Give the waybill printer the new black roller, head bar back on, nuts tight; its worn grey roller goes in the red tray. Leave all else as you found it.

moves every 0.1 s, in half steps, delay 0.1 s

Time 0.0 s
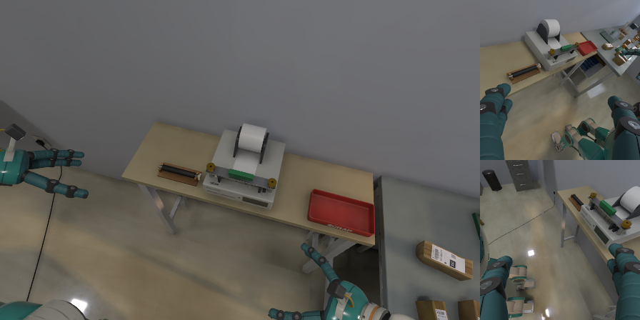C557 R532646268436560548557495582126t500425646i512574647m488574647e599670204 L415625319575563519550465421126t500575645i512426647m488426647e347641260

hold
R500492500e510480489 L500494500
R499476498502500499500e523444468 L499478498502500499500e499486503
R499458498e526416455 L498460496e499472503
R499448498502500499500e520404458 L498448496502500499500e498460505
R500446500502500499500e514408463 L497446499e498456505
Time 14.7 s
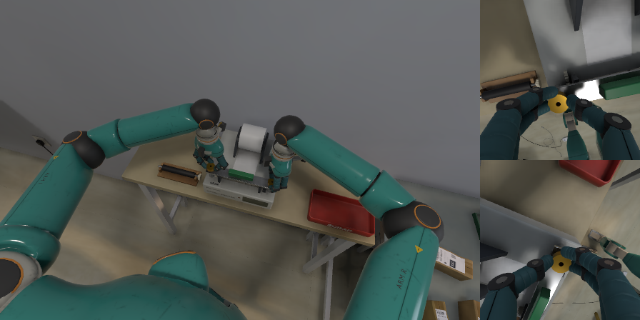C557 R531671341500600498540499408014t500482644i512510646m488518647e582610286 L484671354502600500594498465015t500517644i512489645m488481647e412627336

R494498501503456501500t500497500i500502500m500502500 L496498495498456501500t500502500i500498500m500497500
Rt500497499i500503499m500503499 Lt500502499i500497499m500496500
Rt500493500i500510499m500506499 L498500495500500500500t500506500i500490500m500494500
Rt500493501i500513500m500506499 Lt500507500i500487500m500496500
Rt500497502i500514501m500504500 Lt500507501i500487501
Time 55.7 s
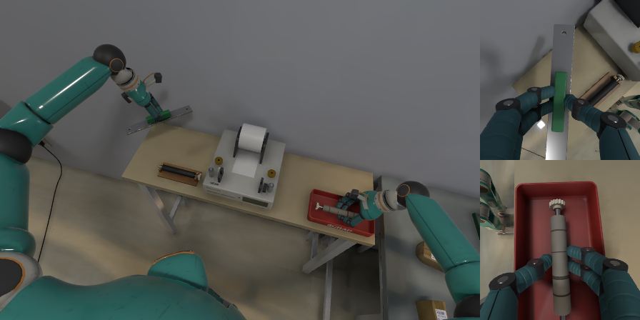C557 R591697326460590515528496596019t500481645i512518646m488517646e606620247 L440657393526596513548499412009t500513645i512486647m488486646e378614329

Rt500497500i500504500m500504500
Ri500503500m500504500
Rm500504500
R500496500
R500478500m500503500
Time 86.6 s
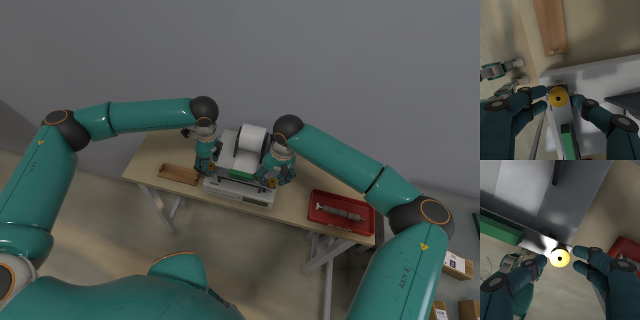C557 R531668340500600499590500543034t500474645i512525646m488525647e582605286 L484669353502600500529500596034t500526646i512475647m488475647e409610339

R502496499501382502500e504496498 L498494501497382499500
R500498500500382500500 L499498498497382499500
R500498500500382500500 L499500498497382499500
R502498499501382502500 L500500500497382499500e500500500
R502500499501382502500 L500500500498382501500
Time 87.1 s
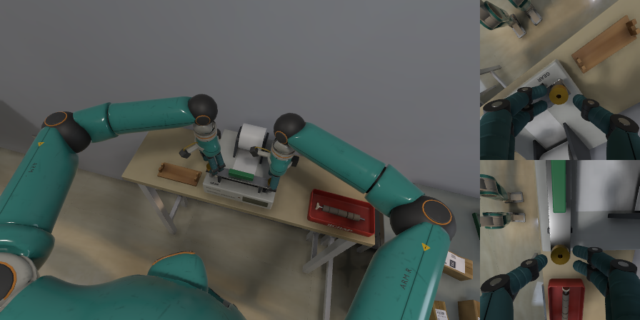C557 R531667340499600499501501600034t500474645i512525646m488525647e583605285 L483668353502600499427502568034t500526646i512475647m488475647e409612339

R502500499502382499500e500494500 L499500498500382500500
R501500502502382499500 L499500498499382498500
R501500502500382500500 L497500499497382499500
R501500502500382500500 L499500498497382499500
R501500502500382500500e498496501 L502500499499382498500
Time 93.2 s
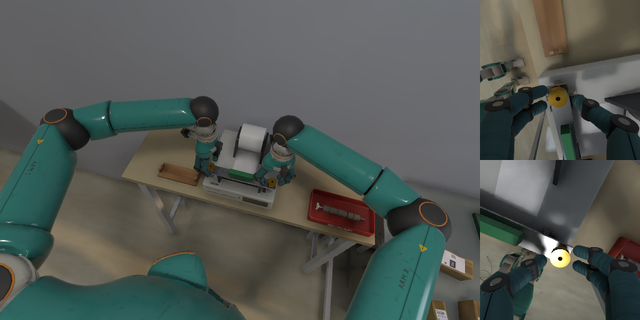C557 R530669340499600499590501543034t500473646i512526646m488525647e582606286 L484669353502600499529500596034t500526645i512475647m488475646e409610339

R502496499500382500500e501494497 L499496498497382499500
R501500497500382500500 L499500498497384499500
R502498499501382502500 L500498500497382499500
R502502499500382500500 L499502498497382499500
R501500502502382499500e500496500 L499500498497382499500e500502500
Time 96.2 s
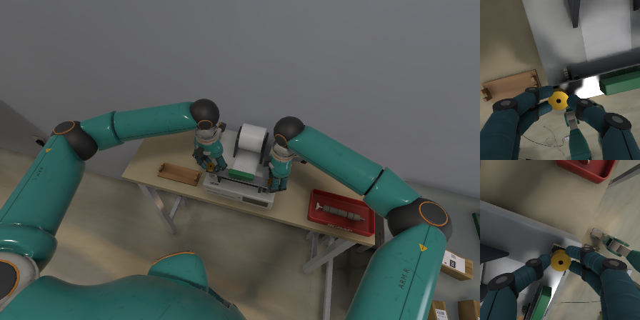C557 R531671341499600500492500400018t500481645i512515646m488517646e582606286 L484671352501600500568499427016t500517645i512484646m488484646e410618338

R500498500498618501500t500523490i500486494m500481493 L498498501501618502500
R500498500499618498500t500518492i500489496m500484494 L498498501501618502500
R500498500499618498500e500498500 L498498501502618499500e495484502
R500498500500618500500t500520491i500487495m500481493 L497498503502618499500
R500498500500618500500t500523490i500485494m500480492 L499498503503618501500
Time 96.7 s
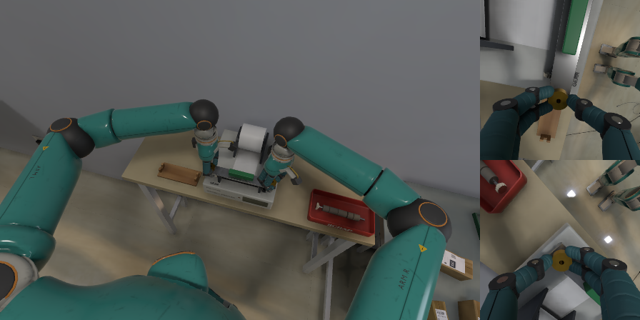C557 R531671340499600499404499474017t500482645i512515646m488518647e582607285 L483671352502600500454501411016t500517645i512484646m488484646e409615338

R501498502500620500500t500525488i500483493m500478491 L499498503503620501500
R501498502499618498500e500496500 L499498503503618501500
R501498502499618498500i500482492 L500498504503618501500
R501498502500620500500 L500498504501618502500
R503498503500620500500 L502498504501618502500e501486502
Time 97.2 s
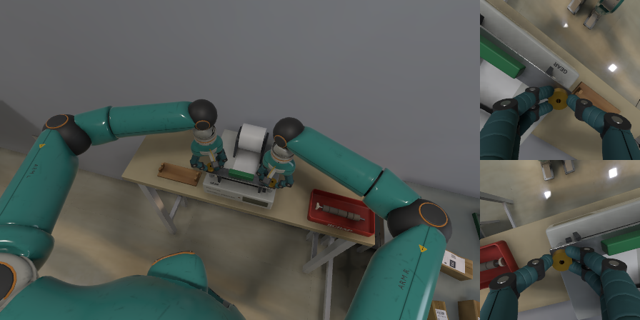C557 R531671340499600499426500567016t500483645i512515646m488517647e582608285 L483671352502600500400502492016t500517644i512484646m488484646e409613338

R503498503499618498500e500496500 L502498504503618501500
R503498503499618498500 L502498504503618501500
R503498501499620498500 L502498504503618501500
R504498500499620498500e500498500 L503498501503618501500
R504498500500618500500 L503498501503618501500
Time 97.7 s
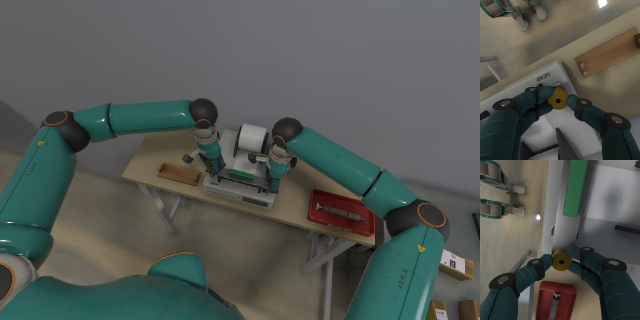C557 R530671340499600499529501596016t500483645i512515646m488517646e582608286 L483671353502600499449501586015t500516644i512484646m488484646e409611339

R504498500500618500500 L503498501503618501500
R504498500497620499500 L503498501503618501500
R504498500497620499500e500498500 L502498499503618501500
R504498498499618498500t500519492i500487495m500483494 L502498499503618501500t500482492i500516494m500515494
R505498498500618500500t500507498i500495499m500494499 L502498499503620501500t500494498i500505499m500505499e503488501
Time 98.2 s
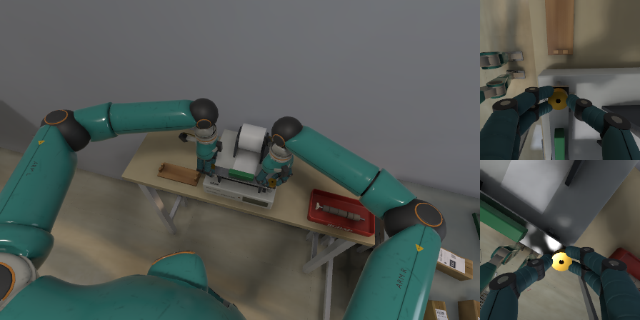C557 R530671341500600500600500505016t500482645i512515646m488517646e582608286 L484671353502600500564499577016t500517644i512484646m488483646e409610339

R504498498500610500500t500499500i500501500m500501500 L502498499503610501500t500501500i500499500m500499500
R503500497497570499500t500498500i500502500m500502500 L500498500503568501500t500502500i500498500m500498500
Rt500498499i500504499m500503499 L500500500500524500500t500503499i500497499m500497499
R501500497500504500500t500498499i500504500m500504500 L500500500500504500500t500504499i500497499m500497499
Rt500495499i500508500m500506500 Lt500506500i500494500m500494500
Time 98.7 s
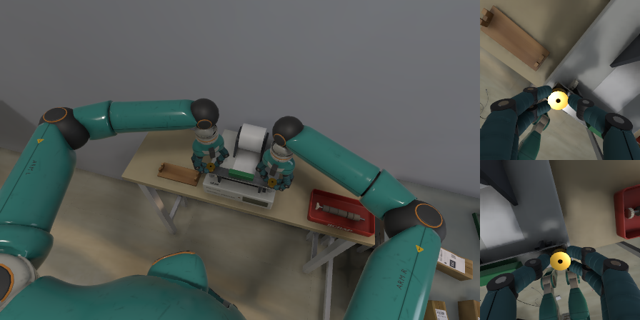C557 R530671340499600499588500453023t500478646i512518646m488519646e582609286 L484671353502600500594498533022t500520645i512481646m488480646e410609339

Rt500494500 Lt500505501m500494500
Rt500496500 Lm500496500
Rt500499500 Lt500502501m500499500
R498498501
hold
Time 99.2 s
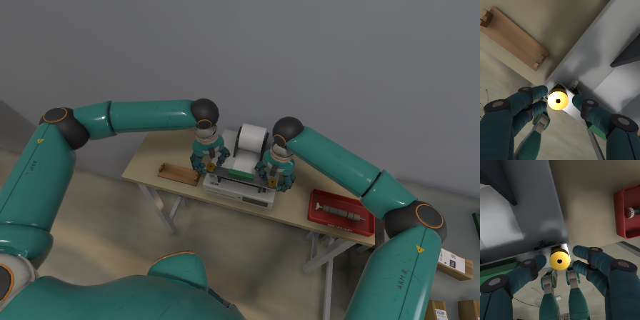C557 R531671340499600499588500453035t500473645i512525646m488525647e582609286 L484671353502600500594498533033t500526645i512475647m488475646e410609339

hold
hold
R500496500500450500500 L498498501498450501500
R500494500500400500500e500488500 L498494501497400499500
R500492500500384500500 L500492500499384498500
R499490498501382502500 L498490501499384498500
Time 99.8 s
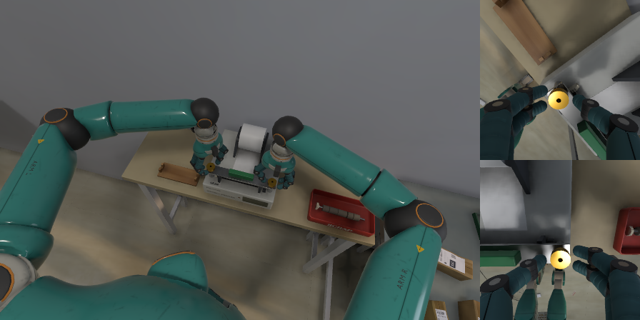C557 R530669341500600499599500510035t500473645i512525646m488525647e582607286 L484670353502600500560499580033t500526646i512475647m488475646e409609339

R501492497501382502500 L498492501497382499500e498496501
R502492499500382500500 L498492501497382499500e498494501
R502496499500382500500 L500494500497382499500e500498500
R501498497500382500500 L498498501497382499500
R502500499500382500500 L497500499497382499500
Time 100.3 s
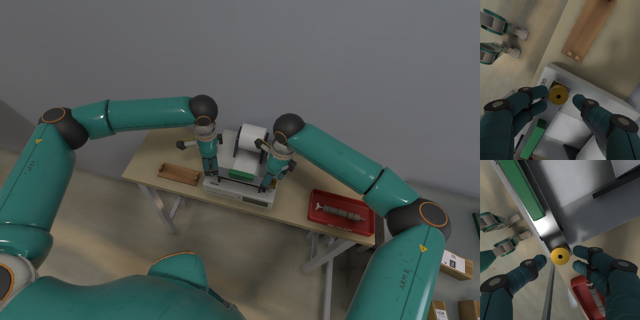C557 R531668340499600499544501590035t500473645i512525646m488525647e582607285 L484668353502600499464501593033t500526646i512475647m488475646e409609339

R501500502501382502500e502494499 L499500498499382498500
R500500500501382502500 L499500498500382500500
R502498499502382499500 L499500498497382499500
R503500501502382499500 L501500497497382499500e500502500
R501500502500382500500 L501500497497382499500
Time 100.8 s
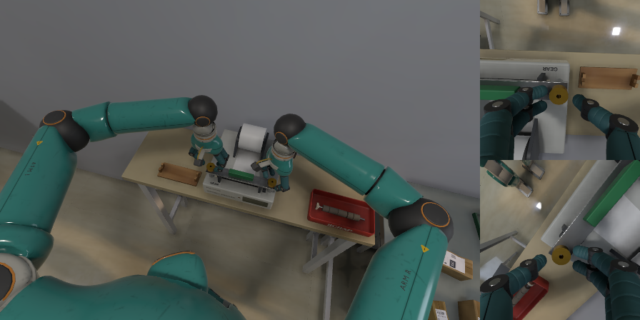C557 R531668340500600500438500579035t500473645i512525646m488525647e583606285 L483668353502600500400502509033t500526646i512475647m488475646e409611338

R501500502500382500500e498494501 L502500499499382498500
R499500503500382500500 L500500500499382498500
R499498503500382500500 L500498500497382499500
R500502500500382500500 L501502497497382499500e503504501
R501502502501382502500 L502502499499384498500
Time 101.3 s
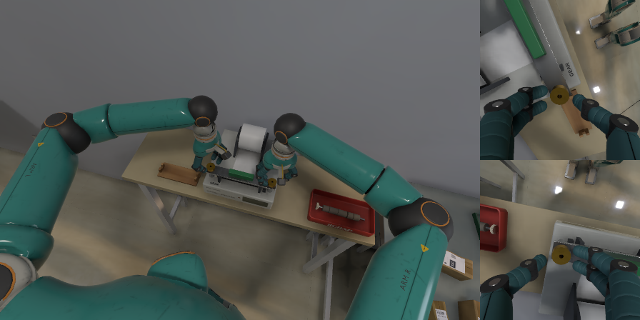C557 R531668340500600499405499468035t500473645i512525646m488525647e582606286 L483668352502600500459500409033t500526646i512475647m488475646e409613338

R501502502500382500500e500496500 L500504500499382498500
R498504501502382499500 L500506500497382499500
R498508501502382499500 L501508502497382499500
R498512501500382500500 L503510501497382499500e504510498
R498508501500382500500t500503500i500497500m500496500 L503510501499382498500t500496500i500504500m500503500e502508499
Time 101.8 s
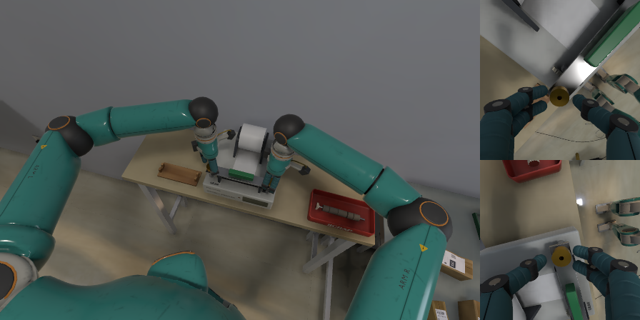C557 R531670341500600500487500401035t500473645i512525646m488525647e582607286 L484670352502600499564499423033t500526646i512475647m488475646e410616338

R499504498500382500500t500504500i500496500m500495500 L501504502499382498500t500495500i500505500m500504500
R499502498500390500500t500504500m500495500 L500502500497390499500t500495500i500505500
R500500500500432500500t500504500i500496500m500495500e500494500 L500498500500432500500t500495500i500505500m500504500
R500500500500476500500t500504500i500496500m500495500 L500500500500476500500t500495500i500505500m500504500
Rt500504501i500496501m500495500 Lt500499500i500505500m500504500
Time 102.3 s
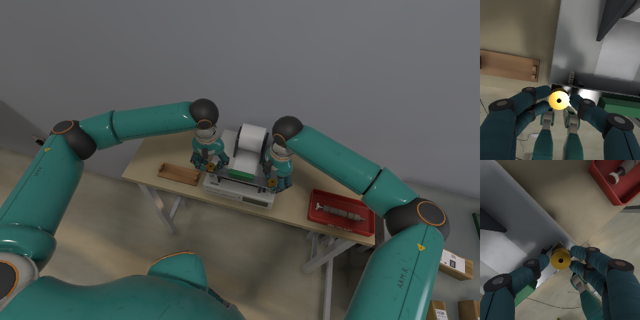C557 R531670341500600499558500419025t500478645i512521646m488519647e582606286 L484671353502600500599498487023t500520646i512481647m488479646e410618338

Rt500504501i500496501m500499500 Li500500499m500504501
R500500500500508500500t500499500i500496500m500500499 L500502500500508500500t500501499i500500499m500504500
R501500502500548500500i500494499 L500502500501548502500m500501500
R501502502500592500500t500503499i500498499m500497499 L500500500501592502500t500483494i500513496m500510496
R500500500500610500500t500518494i500489496m500487496 L500498500503610501500t500472487i500522492m500519492
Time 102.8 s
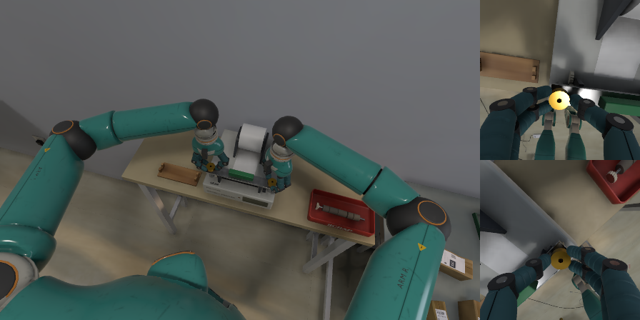C557 R531670341500600499536500407021t500479646i512516647m488519647e582607286 L484671352501600500593499463021t500521645i512481646m488483647e410618338

R500500500500614500500t500531485i500479490m500476490e502498499 L498498501503614501500t500471485i500523490m500522490e496484502
R500500500500614500500t500540474i500469483m500467483 L498498501503614501500t500471484i500524489m500523489
R500500500500614500500t500536478i500471485m500469485 L498498501500614500500t500468482i500526488m500525488
R499498498500614500500t500530483i500476488m500473488 L498498501501614502500t500465479i500529486m500528486
R499498498500614500500t500528484i500477489m500474488e500496500 L499498503503614501500t500464477i500530485m500529485
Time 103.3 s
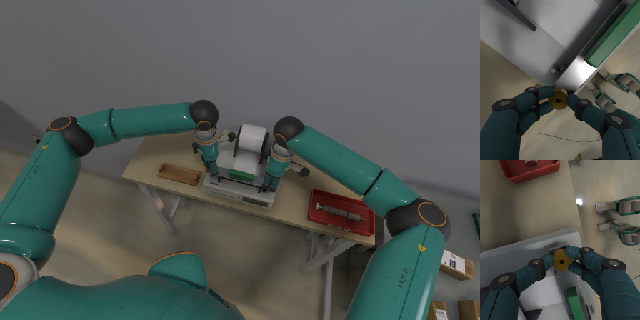C557 R531671341500600499435499424015t500484645i512514646m488517646e582608285 L484671352501600499511499401015t500517644i512484646m488485646e409615338

R498498501500616500500t500532481i500474487m500472486 L499498503503616501500
R498498501500616500500t500535478i500471485m500469484 L499498503502616499500e498486501
R499498503500614500500t500537476i500470484m500468483 L499498503501614502500
R499498503500614500500 L499498503501614502500
R499498503500614500500e501498502 L499498503503614501500
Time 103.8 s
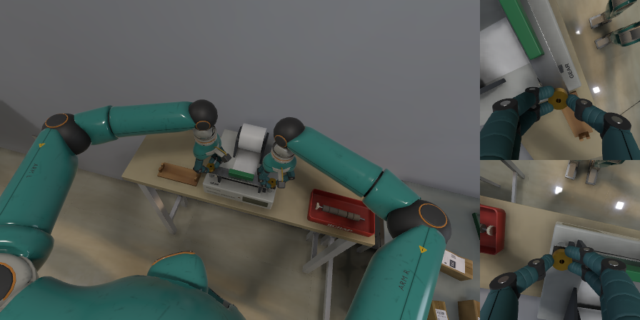C557 R531671340499600499402499522015t500484645i512514646m488517646e582608285 L483671352501600500417501444015t500516644i512484646m488485646e409613338

R501498502499616498500 L501498502503614501500
R502498504499616498500 L501498502501614502500
R502498504500614500500 L502498504501616502500e502488499
R502498504502614499500 L501498502503616501500
R502498504499616498500 L501498502503616501500
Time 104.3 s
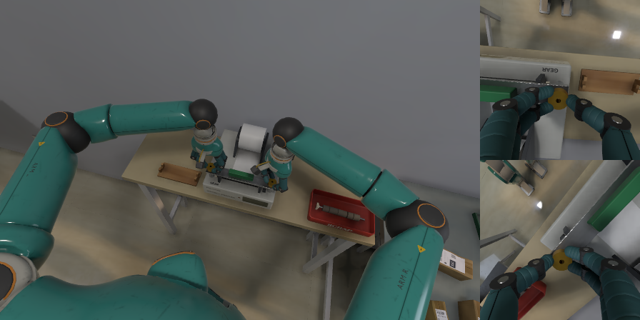C557 R530671340499600499473500596015t500484645i512514646m488517646e582609285 L483671353502600500412502547015t500516644i512484646m488485646e409611338

R503498503499616498500e499498503 L501498502501614502500
R503498503499608498500 L503498501501608502500
R505498502500568500500 L500498500503568501500
L500498500
L500498500500506500500
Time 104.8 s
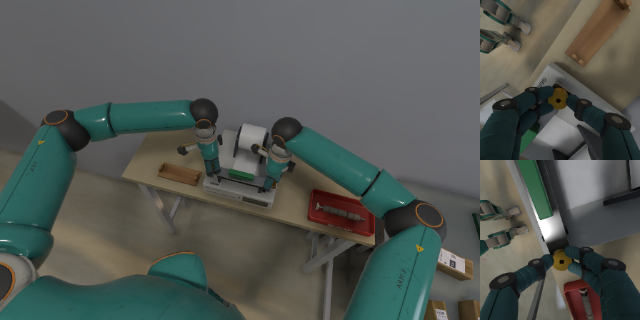C557 R530671340499600500553501585015t500483645i512514646m488517646e582609286 L484671353502600500474501597015t500516644i512484646m488485646e409611339

R504498500499502498500
hold
hold
Rt500529484i500477489m500475489 L500496500t500472485i500524489m500522490
R506494499t500511496i500492497m500491497 L500492500t500490496i500509497m500508497
R506482499t500499500i500501500m500501500 L500474500503506501500t500501500i500499500m500499500
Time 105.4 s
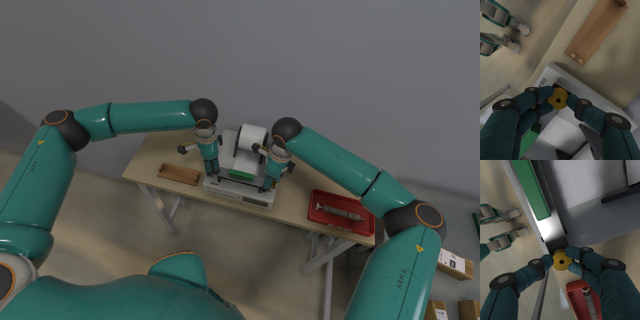C557 R530670340499600499554501584016t500483645i512514646m488517646e582609286 L484671353502600499475501597016t500517644i512483646m488484646e409611339

R505466498500504500500t500498500i500502500m500502500 L499452498503516503500t500502500i500498500m500498500
R506446495508516503500t500498499i500503499m500503499 L495436494510544508500t500503500i500498499m500498499e504452500
R505444487515532509500t500493500i500508500m500507500 L490444483516572515500t500510501i500491500m500490500e503452501
R509444472522546510500t500485500i500517500m500515500 L481450478520586515500t500518501i500483500m500482500e487458500
R514444458526556510500t500482501i500520501m500517501 L471456474524588513500t500518501i500482501m500481501
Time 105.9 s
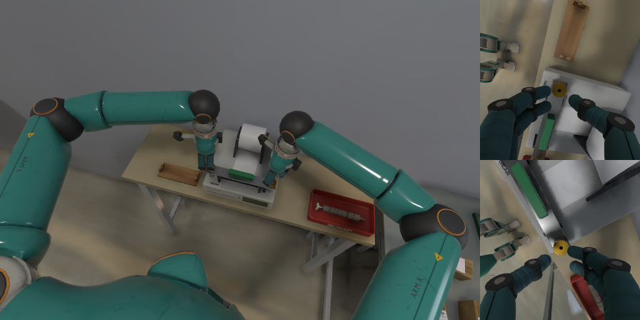C557 R532658337495599510572496570031t500475645i512523646m488524646e589603279 L481657351496599511523490597033t500526645i512475646m488476646e409600339

R514444450528558509500 L467454471527588507500
R514452448527556505500 L464458468526588504500t500507500m500493500
R512460455525548502500t500497500 L464460468523586498500
R508468465520538500500 L466466474523578496500
R504482480509522500500m500501500e505482487 L477480484514548498500
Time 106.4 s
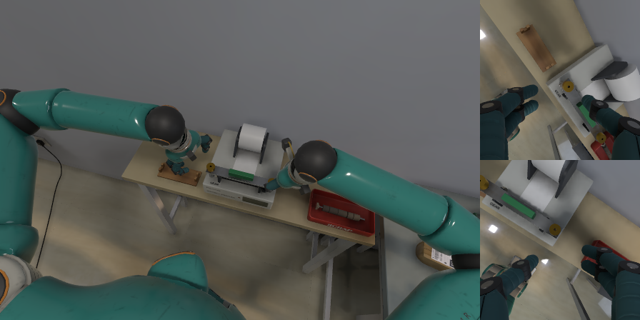C557 R535645325502593536595487527059t500461646i512537647m488537647e598597266 L472646343514593533584471545059t500539645i512462647m488462647e389593334

R502494495
hold
L503502501498500501500
L500498500
hold
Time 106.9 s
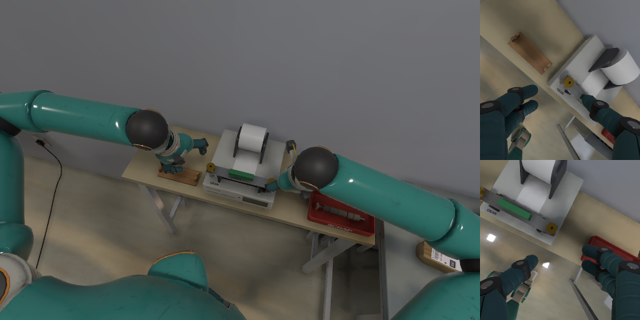C557 R536645325503593536596487524059t500461646i512538647m488538647e598596266 L471645342517593533588470538060t500539645i512462647m488462647e387593333

hold
hold
hold
hold
hold
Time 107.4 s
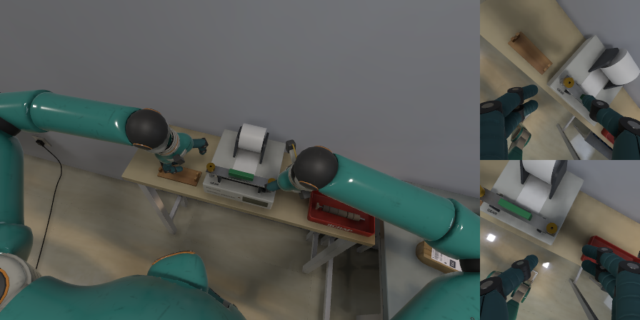C557 R536645325503593536596487524059t500461646i512538647m488538647e598596266 L471645342517593533587470538060t500539645i512462647m488462647e387593333

hold
hold
hold
hold
hold
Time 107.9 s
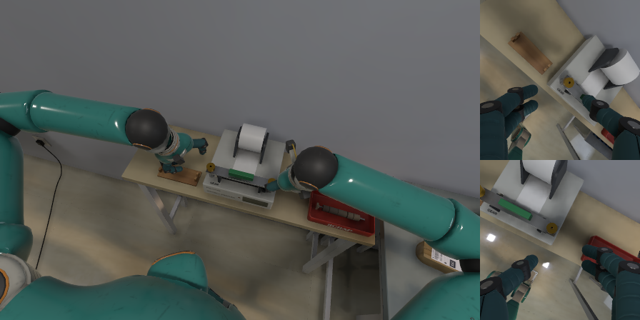C557 R536645325503593536596488524059t500461646i512538647m488538647e598596266 L471645342517593533587470538060t500539645i512462647m488462647e387593333

done
